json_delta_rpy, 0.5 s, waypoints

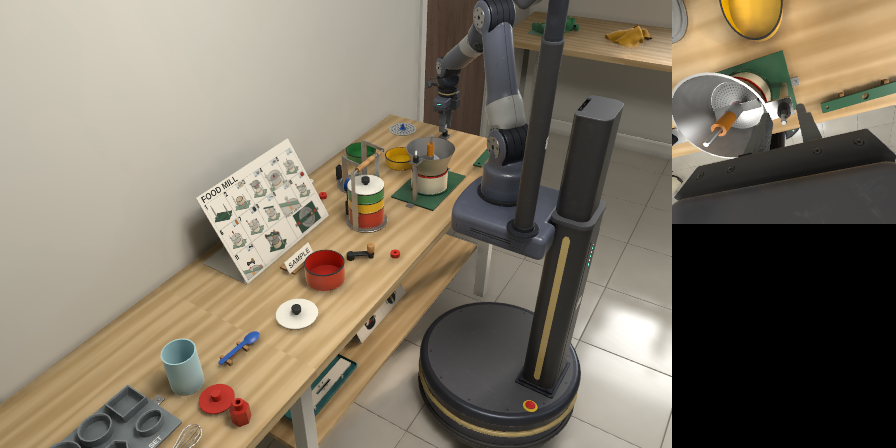R 387 -230 200, 0 0 -100, 2 -100 0, 37. Base. Camera -469 1530 1182, 50 -64 -59, -81 -58 -5

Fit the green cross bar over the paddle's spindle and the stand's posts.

{"arm": {"position": {"x": -34.6, "y": -66.0, "z": 55.3}, "rotation": {"roll": -0.2, "pitch": 0.3, "yaw": -30.1}, "grip": 0.52}}
